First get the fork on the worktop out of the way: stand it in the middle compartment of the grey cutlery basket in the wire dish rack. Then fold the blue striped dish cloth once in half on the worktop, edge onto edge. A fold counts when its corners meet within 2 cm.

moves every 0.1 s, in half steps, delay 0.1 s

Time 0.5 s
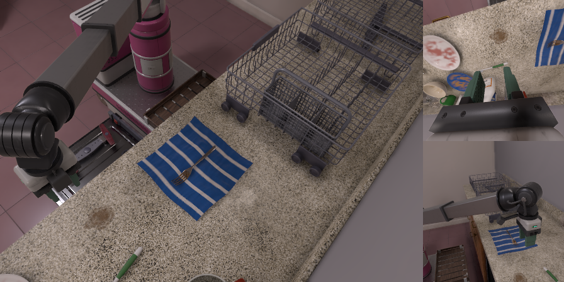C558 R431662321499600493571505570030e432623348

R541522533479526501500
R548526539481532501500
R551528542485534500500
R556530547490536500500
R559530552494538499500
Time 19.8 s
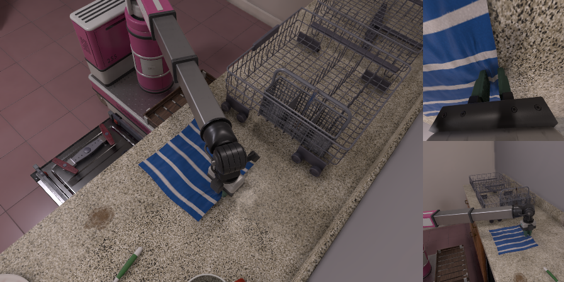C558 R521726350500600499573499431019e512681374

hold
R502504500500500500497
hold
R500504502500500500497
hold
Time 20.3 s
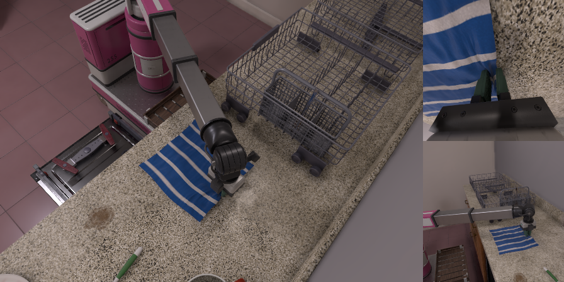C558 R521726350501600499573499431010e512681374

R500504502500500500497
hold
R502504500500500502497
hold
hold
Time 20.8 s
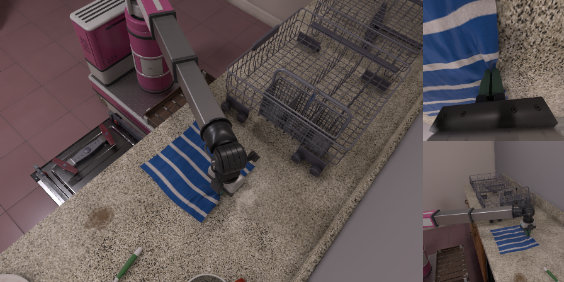C558 R521726350500600499573499431002e512681374

hold
R500504500
R500504500502500500506
hold
R502504500500500500500
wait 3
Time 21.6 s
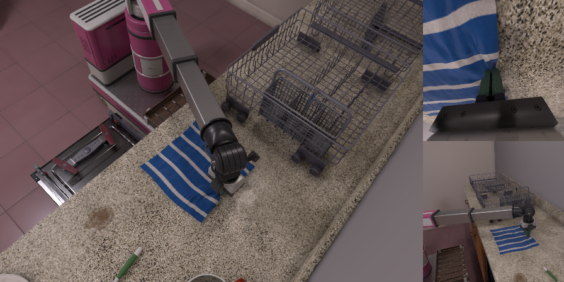C558 R521726350500600499573500431002e512681374

R500500502495500495500
R500498502489500487500
R497494503481500479500
R495490503474498473500
R493486504470498470500
R495484505471500468500
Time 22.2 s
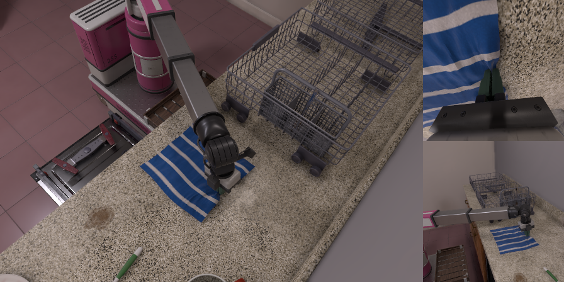C558 R520725350516598485571478433002e503682383

R495486505473500468500
R494488507472500470500
R494488507470500470500
R494486509470500470500
R491486510471500468500
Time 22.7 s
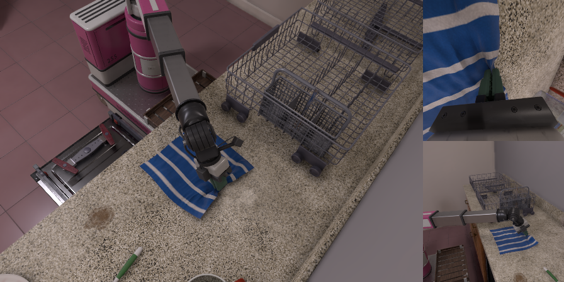C558 R518722352540584462561445443002e491686395

R491486512471500468500
R486486513470500470500
R484484515472500470500
R481486518474500471500
R480486522476500473500
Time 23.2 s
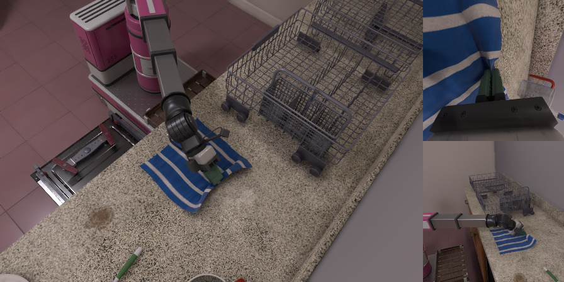C558 R515718355559559445543419460002e479695407

R475488527480500481500
R469490532487500486500
R465494534492500492500
R462496538
R457498541500500500500
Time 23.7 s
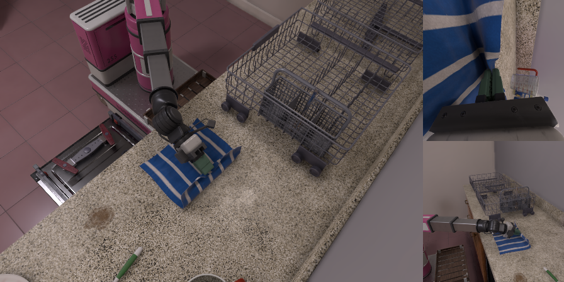C558 R507717362566542438531409471002e469699418

R453500546503500503500
R445504554507500506500
R442506560508500508500
R439506561510500511500
R440506559510500511500
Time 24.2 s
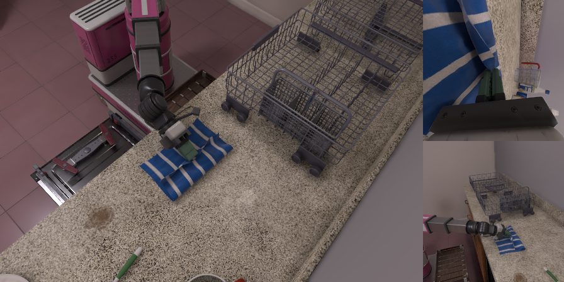C558 R495718374565546439534411468002e460699428

R448508553511500513500
R456512543513500514500
R470510530513500514500
R480508522510500511500
R491502512
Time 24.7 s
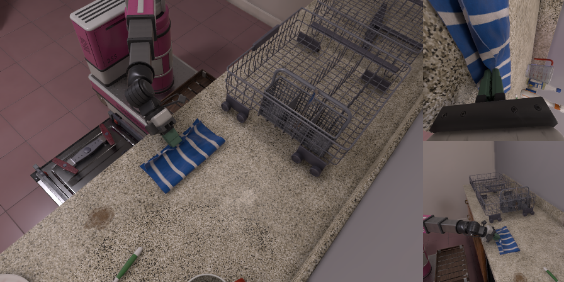C558 R483720386559559445543419460002e451696438

R497500505501500502500
hold
hold
hold
hold
R502498500500500500524
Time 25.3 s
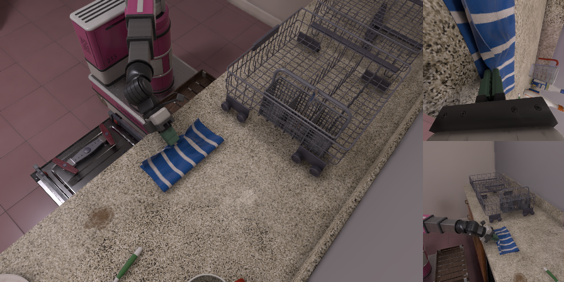C558 R481721388558562446545421458002e450695439

hold
hold
hold
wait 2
R500494502
R494488507
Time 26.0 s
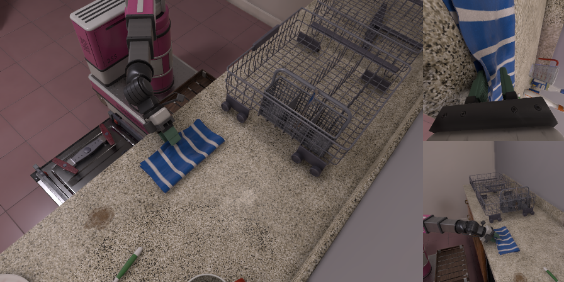C558 R481721388558562446545421458026e450695439

R488480514
R483472518501500502500
R484470515506500508500
R490470508513500514500
R498472501518500519500
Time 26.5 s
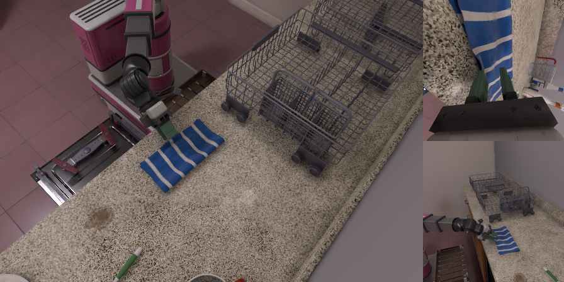C558 R478716391556564447547423457026e448690441

R502474500521500522500
R504474499523500524500
R504474499522500526500
R505476497521500524500
R502480499516500518500
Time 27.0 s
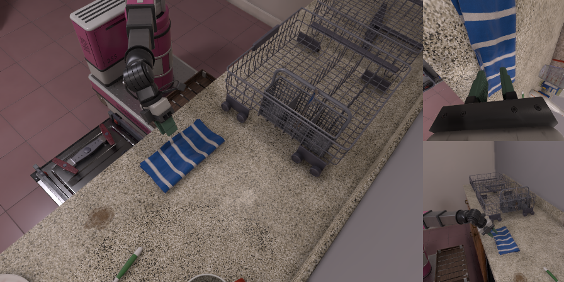C558 R478709391540583462561444443026e456674432

R502488499510500511500
R502494500
R502496500502500500500
hold
hold
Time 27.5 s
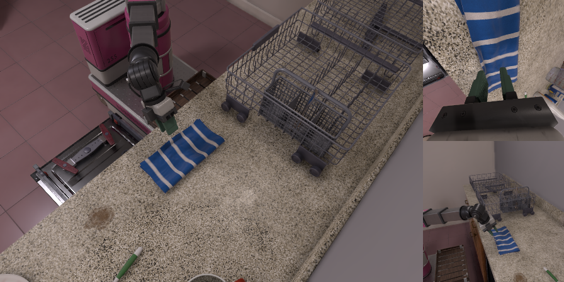C558 R478707390535588467564452440026e458672430

R494494507498500500540
R486488513498500500540
R475478525496500501540
R465470533494500500532
R457464539492500498500
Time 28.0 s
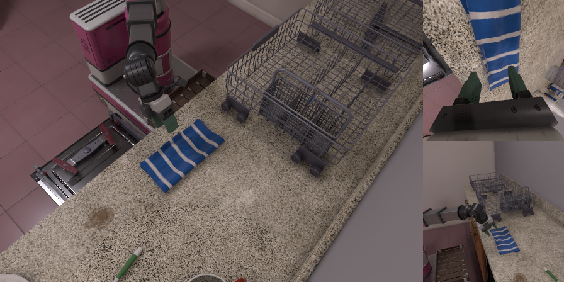C558 R475704394535587466564451441070e453669435

R455464538490500498500
R457464539492500498500
R460466535492500500500
R468474527
R481482520496500499500
